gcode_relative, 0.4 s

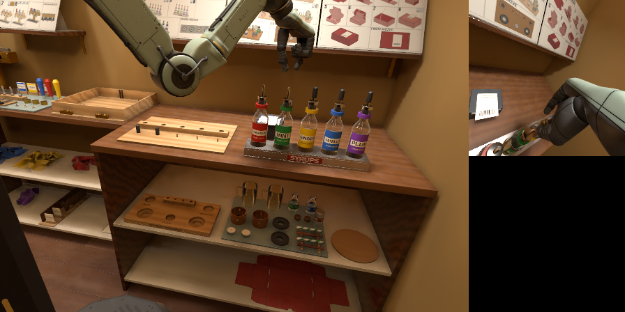R 704 -137 323, 6 -2 -100, 95 -30 6, 14, tips 19 33 148, 21 79 150, 8 52 89, -13 48 79. Base. Camera -76 -617 439, 66 60 -45, 69 -72 4

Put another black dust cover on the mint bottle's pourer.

G91 G1 X-44.4 Y79.5 Z-27.9 A0.0 B0.0 C0.5 S13.5
